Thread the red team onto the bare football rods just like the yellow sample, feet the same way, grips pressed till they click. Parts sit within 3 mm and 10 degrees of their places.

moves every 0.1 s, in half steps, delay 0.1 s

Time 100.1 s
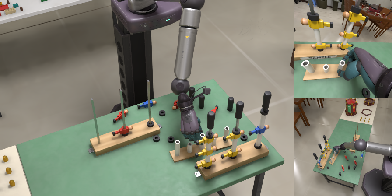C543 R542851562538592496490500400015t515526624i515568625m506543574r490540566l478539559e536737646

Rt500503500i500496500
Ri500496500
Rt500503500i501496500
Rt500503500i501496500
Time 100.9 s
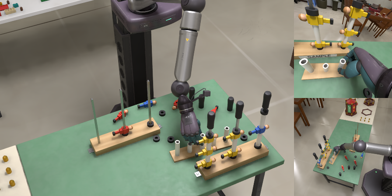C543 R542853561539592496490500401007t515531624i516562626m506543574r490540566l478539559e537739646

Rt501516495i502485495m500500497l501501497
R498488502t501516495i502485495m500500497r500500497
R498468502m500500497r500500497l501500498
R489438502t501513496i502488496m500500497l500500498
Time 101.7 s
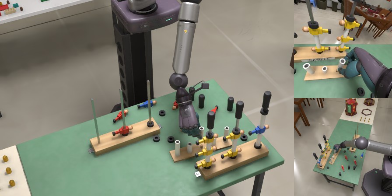C543 R539841562538592496490500401005t515532624i516561625m507544567r490540559l479540554e534728648

R384374526t501508498i501493498e431392522
R379376527t501510498i501492498m500501498r500501499l500501499e428398528
R379376529t501511497i501490497l500501499e427402533
R379376529t501512496i502488496r500501499e430410538
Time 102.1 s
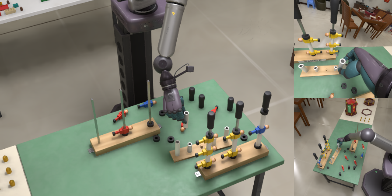C543 R522821565538592496490500401005t515532624i516561625m507544564r490541557l478541552e524710652

R379374529t502514496i503486495m500500499r499501499e434418541
R377376528t502515495i503484494
R377378528r500501499
R371386529t501512496i501487495
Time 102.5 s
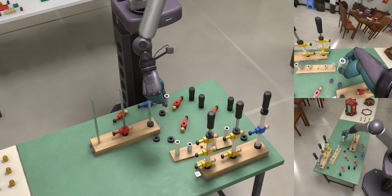C543 R503801570539592496490500401005t515533624i516560625m507545563r490542556l478542551e513696658

R364396530t502514496i502486495
R354412532t501509497i501491497
R347432535t501506499i501494499
R352454534
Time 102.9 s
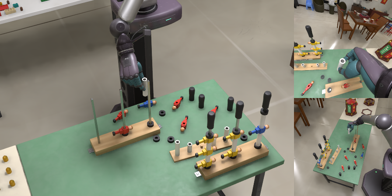C543 R482784574539592496490500401005t515532624i516560625m507545563r490543556l478542551e503688664

R366474531m500500501
R394488525i501493498r500500501
R421496520
R451498513
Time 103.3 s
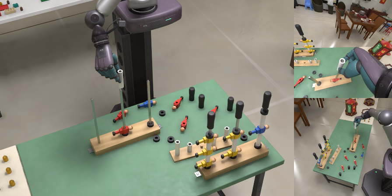C543 R460778579539592496490500401006t515532624i516561626m507545563r490543556l478542551e494688662

R474498508
hold
hold
hold
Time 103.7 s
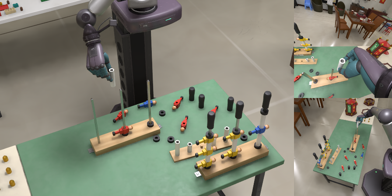C543 R454778580539592496490500401006t515532624i516561625m507545563r490543557l478542551e491689660

hold
hold
R501500504
R503500505
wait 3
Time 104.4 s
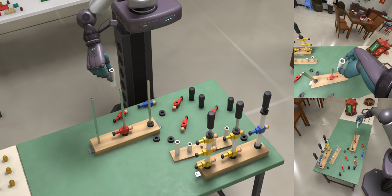C543 R454779580539592496490500401006t515532624i516561625m507545563r490543557l478542551e491689660

hold
R516500501
R533502500
R541506499
R536508501
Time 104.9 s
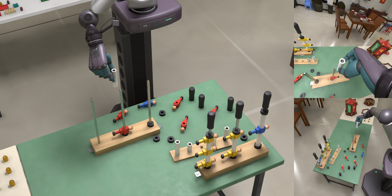C543 R457779580539592496490500401006t515532624i516561625m507545563r490543557l478542551e492688661

R524512502
R510516502
R504520503
R500522502
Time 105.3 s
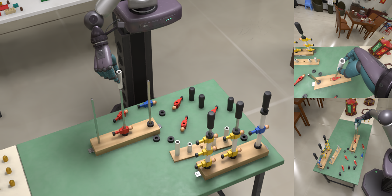C543 R461781580539592496490500401006t515532624i516561625m507545563r490543557l478542551e494688662

R500522502
R500528502
R500548502
R500574502
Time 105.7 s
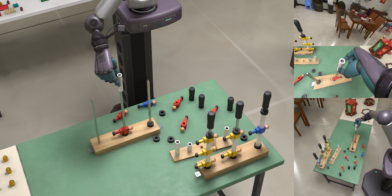C543 R461785580539592496490500400006t515532624i516561625m507545563r490543557l478542551e494689660

R500608502
R500636502
R500656502
R500664502e478598417
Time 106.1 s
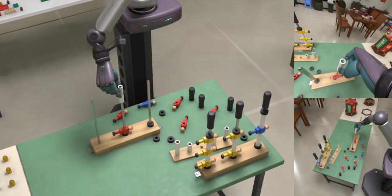C543 R461803580539592496490500400006t515532624i516561625m507545563r490543557l478542551e492696652

R499662504t502509497i501492497e478606421
R499652504t502511497i501491497r499500499e478606431
R501626504t503513496i502489496m500500499e481590446
R501594504t502510497i501491497e482570462
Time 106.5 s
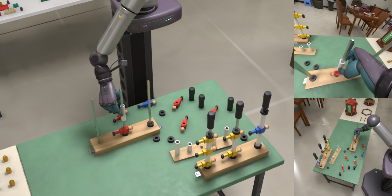C543 R461829580539592497490500400005t515532624i516560625m507545563r490543556l478542551e488712639

R502558502t500503499i500497499m499500500r501500500e492546476
R502532502t500498500i500501500m500500501
Rt500496500i500503500
R500504502t500495500i500505500
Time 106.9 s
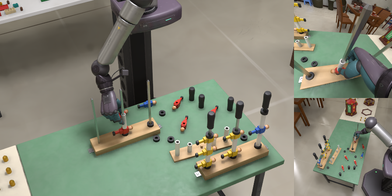C543 R461838580539592496490500400008t515530624i515561625m507545563r491543556l478542551e486721634

Rt500492500i499509500m500500502r499499502l500498504
Rt500495500i499507500m500499507r499498506l500499503
Rm499498508r500499505l501498506
Rm499499507l501500503
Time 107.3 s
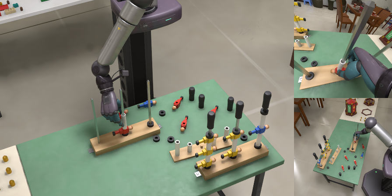C543 R461839580539592496490500401018t515523624i515570625m507544568r490541560l478540554e486722634

R500482502m500500504r500500502l500500503
R500454502r500500502l500500502
R495424503m500501502
R487406504r500500502
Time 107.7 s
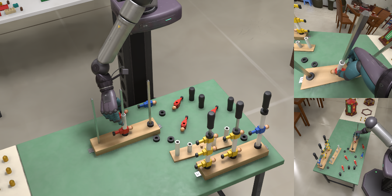C543 R461835580539592496490500401019t515523624i515571625m507543573r490541563l478540558e486720635

R466408508r500500502l500500501
R440422516
R434448539t500495500i500505500r500499501
R454478577500500500500r500499501
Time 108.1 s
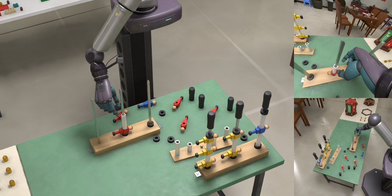C543 R455822581538592496490500401019t515523624i515571625m506544574r490541565l478540559e486710640

R486506613500500502500e493478517
R518526637501500504500
R543542644
R564554640501500506500
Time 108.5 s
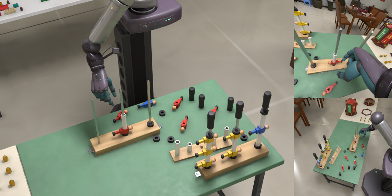C543 R452822598537593496490500401026t515518624i515576625m506544574r490540566l478540559e483706643

R583566623
R604576598501500506500e547538476
R620582568e569554468
R631586542501498504500
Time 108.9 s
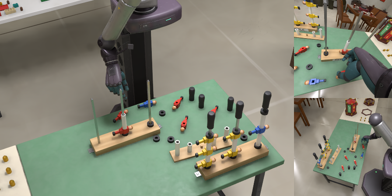C543 R466833617535594496489500401026t515518624i515576625m506544574r490540566l478540559e487708642

R635588520501498504500
R633586506501500504500
R624578500501500504500
R609568495e593556501
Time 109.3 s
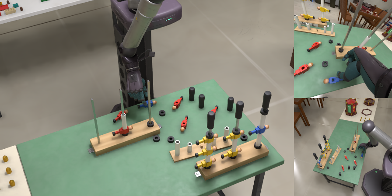C543 R487847620532595497490500400026t515518624i515576625m506544574r490540566l478540559e501718637

R586554495500500502500e578546506
R562540497e558534506
R539524499e534518504
hold
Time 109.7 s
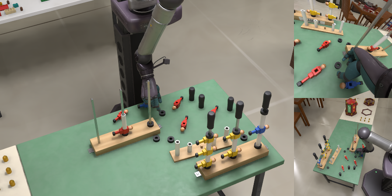C543 R501856619531595497490500400026t515518624i515576625m506544574r490540566l478540559e514726638

hold
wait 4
R498500500
R496500499
hold
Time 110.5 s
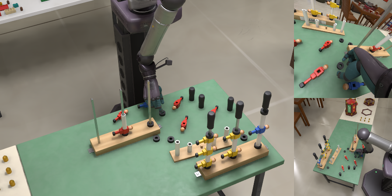C543 R503857619531595497490500400026t515518624i515576625m506544574r490540566l478540559e516728638

hold
R498498500
R500498500500500502500
hold
R500500500
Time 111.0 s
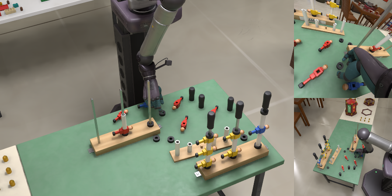C543 R502857619531595497490500401026t515518624i515576625m506544574r490540566l478540559e516728638

R497502495
R496508489
R496518487
R498528489t500505500i500496500
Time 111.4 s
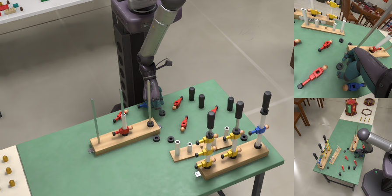C543 R502857618530595497490500400026t515518624i515576625m506544574r490540566l478540559e516728638

R499534496
R498534498i500496500
R498524502t500504500i500496500
R498514502i500496500
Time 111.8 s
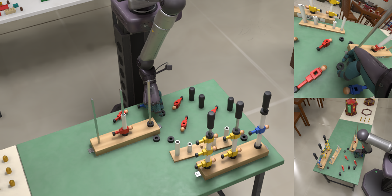C543 R502862616530595497490500400020t515523624i515572625m506544574r490540566l478540559e516733636

Rt500503500i500496500
Rt500503500i500496500
Rt500504500i500496500
Ri500495500
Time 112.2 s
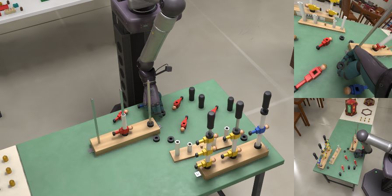C543 R502864616531595497490500401016t515525624i515568625m506544574r490540566l478540559e515734635

Rt500502499i500497499
Rt500509498i501492498m500500498r500500498l501500499
Rt501516496i502486496m500500497r500500497l501500497
Rt501518496i502486496m500500497
R496484499t501518495i502486495m500500497r500500497
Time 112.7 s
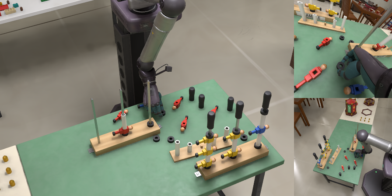C543 R502864616530595497490500400014t516525624i515565625m506544573r490540564l479540558e515734635

R490452498i502485496m500500497r500500497l500500498
R466414496t501515496i502487496m500500497l500500498
R434386492t500509498i501492498m500500497r500500497l501501498e444388528
R404374489t500507499i501493498m500500497l501501498e421378534
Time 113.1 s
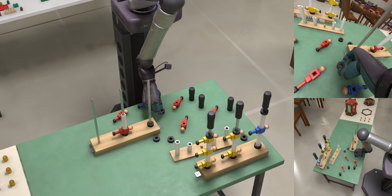C543 R501858616530595497490500400013t515527624i515566625m506544569r490540561l479540555e514728637

R385370485m500500497r500501497l500501498e407376544
R377368484m500500497l500500498e403378555
R375368483l500501498e406384568
R375368483t501508498m500501498r499501499l500501499e415392578
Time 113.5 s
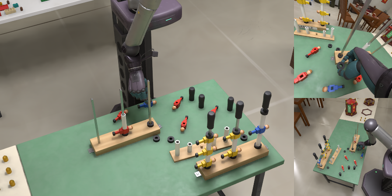C543 R484838613530595497490500400014t515526624i515566625m507544565r491541558l479541553e500708643

R377368484e426404582
R375368485e439418580
R375368485r500502500e452434575
R376372479
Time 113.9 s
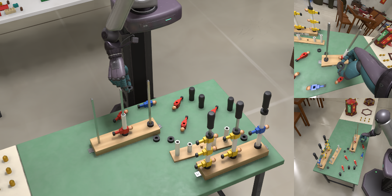C543 R465817610531595496490499401014t515526624i515566625m506545563r490541557l478542552e488692656

R378376468
R382386444
R387402416
R402426389
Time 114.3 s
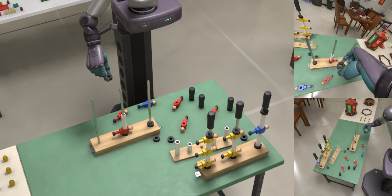C543 R445796605531595496490499401014t515526624i515566625m506545563r490543557l478542552e482686664

R419452365
R440474359
R459490367t501509498i501491498r500500499
R473498389t502511498i502489498
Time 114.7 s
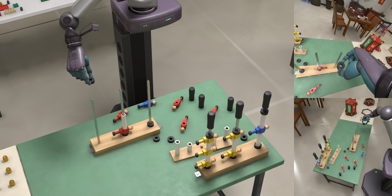C543 R430787585531595497490500400014t515526624i515566625m506545563r490543557l478542552e477693655

R484502420t502513497i502488497
R491502450t502514496i502486496
Rt501512497i501487496m500500499l500500499
Rt501507498i501493498
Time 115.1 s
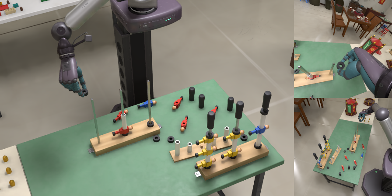C543 R426787569531595498490501400013t516527624i515566625m506545563r490543556l478542551e474702647

hold
Rm500500501
Rl500500501
hold
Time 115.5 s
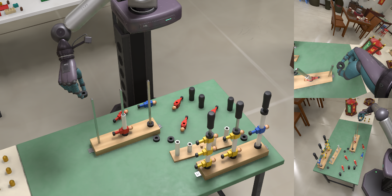C543 R426787568531595497490500401014t516526624i515566625m507545563r490543556l478542551e474703646

hold
R503498505
hold
hold
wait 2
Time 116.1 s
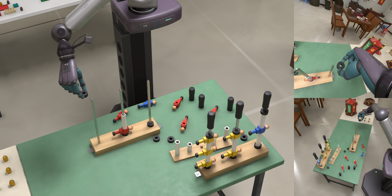C543 R427787568531595497490500401014t516527624i515566625m507545563r490543556l478542551e474702647

R518498503
R534500504
R542502504
R538504503
R524510502
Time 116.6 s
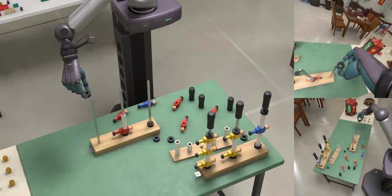C543 R430787568531595497490500401014t516527624i515566625m507545563r490543556l478542551e476701647

R512514502
R504518503
R502520502
R502522502
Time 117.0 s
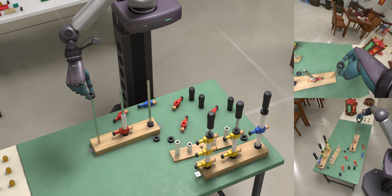C543 R433790568530595497490500400014t516527624i515566625m507545563r490543556l478542551e478701647

R502528502
R500546502
R499568504
R499600504
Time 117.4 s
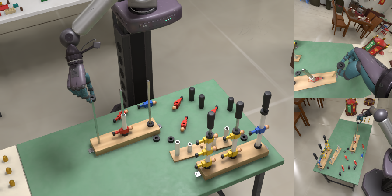C543 R434794568530595497490500400014t516527624i515566625m507545564r490543556l478542551e477703646

R502626502
R502646502
R500656502t500507499
R499660504t500508499i501491498
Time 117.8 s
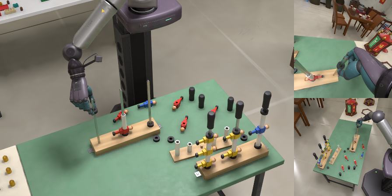C543 R434813568531595497490500400014t516527624i515566625m507545564r490543556l478542551e473712640

R499660504
R501652504t501510498i501490498
R502640502t501512497i501488497m500500499
R501614504t502514496i502487496l501500500
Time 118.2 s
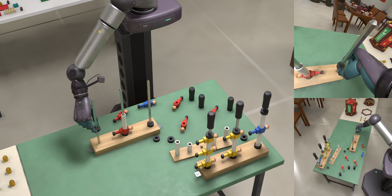C543 R433838568531595497490500400014t515527624i515566625m507545564r490543556l478542551e467728633

R501586504t501511497i502489497
R501554504t500503499i501496499m500500501l500500499
R502530502t500498500i500501500m500500501l499500500
Rt500496500i500503500
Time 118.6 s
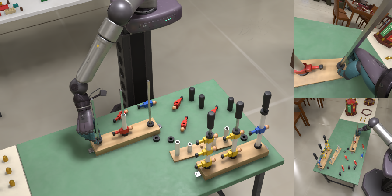C543 R433855568531595497490500400014t516527624i515566625m507545563r490543556l478542551e464739631

Rt500495500i500505500
Rt500491500i500509500m500499505r500499502l500500503
Rt500491500i500507500m500498507r500498506l501498505
Rt499492500m500499507r500499504l502497504
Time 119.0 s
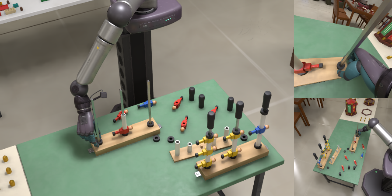C543 R434856568531595497490500401021t516522624i515572625m507545565r490543557l477542552e463741630

R500498502m500500506r500499503l501498504
Rr500500502l501499503
Rl500500502
Rt499499501r500500502l501500502
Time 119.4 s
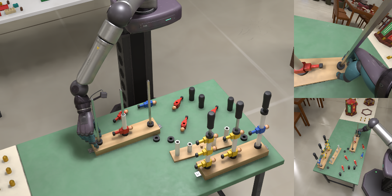C543 R433856568531595497490500401030t515515624i515576625m507544573r490541562l478539558e463741630

R500498502t499500501i500499500r500500502
Rt499501501m500500501r500500502
Rr500500502l500500501
Rt499502500
Rr500499501
Rt499503499
R496484501
R489456502t499503499
R468436506t500501500
